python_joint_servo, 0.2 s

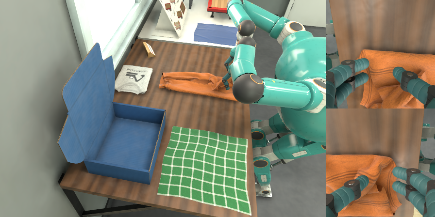R joints 125 58 -66 132 107 -90 -77, 347 -61 73, 0 5 -100, -100 0 0, 33, tips 0 -26 146, 12 25 147, -12 24 147. L joints 136 62 -80 132 -70 81 95, 355 69 74, 0 -4 -100, 100 -5 0, 34, tips 0 26 146, 12 -24 147, -12 -25 147. Torso joints 315. Base. Camera 523 984 825, 13 -68 -72, -98 -19 1
right.servo_j([2.179, 1.009, -1.159, 2.299, 1.861, -1.573, -1.336])
right.gripper.move(0.033)
right.move_thumb(0.000, -0.026, 0.146)
right.move_index(0.012, 0.025, 0.147)
right.move_middle(-0.012, 0.024, 0.147)
left.servo_j([2.369, 1.086, -1.393, 2.296, -1.229, 1.416, 1.664])
left.gripper.move(0.034)
left.move_thumb(0.000, 0.026, 0.146)
left.move_index(0.012, -0.024, 0.147)
left.move_middle(-0.012, -0.025, 0.147)
torso.move(0.315)
base.move(0.000, 0.000, 0.000)

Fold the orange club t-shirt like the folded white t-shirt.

right.servo_j([2.157, 1.017, -1.162, 2.322, 1.842, -1.557, -1.346])
right.gripper.move(0.034)
left.servo_j([2.373, 1.061, -1.409, 2.326, -1.251, 1.382, 1.751])
left.move_thumb(0.000, 0.027, 0.146)
left.move_middle(-0.012, -0.025, 0.146)
